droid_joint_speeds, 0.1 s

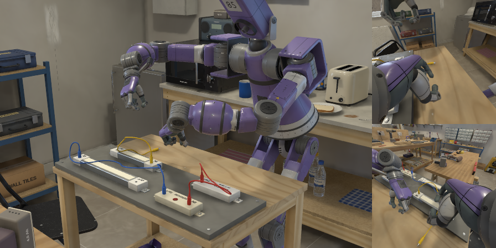R joints 117 73 -88 105 107 -49 17, 512 -221 184, -15 44 -88, 95 32 0, 12, tips 18 28 106, 17 66 108, 6 43 74, -10 40 66. L joints 92 15 -68 72 104 -78 -28, 461 -69 67, -46 -3 -89, -8 100 1, 12, tips 18 -28 107, 17 -66 108, 6 -43 74, -10 -40 66. Torso joints 417. Base. Camera 1590 1165 689, -65 -69 -31, -72 69 -1

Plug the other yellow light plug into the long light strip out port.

[-0.01, 0.00, 0.00, -0.02, 0.02, 0.00, -0.02, 0.87, 0.000, 0.000, 0.000, 0.000, 0.000, 0.000, 0.000, 0.000, 0.000, 0.000, 0.000, 0.000, -0.03, -0.15, -0.02, -0.22, 0.01, -0.06, -0.19, 0.87, 0.000, 0.000, 0.000, 0.000, 0.000, 0.000, 0.000, 0.000, 0.000, 0.000, 0.000, 0.000, 0.000, 0.000, 0.000, 0.00]
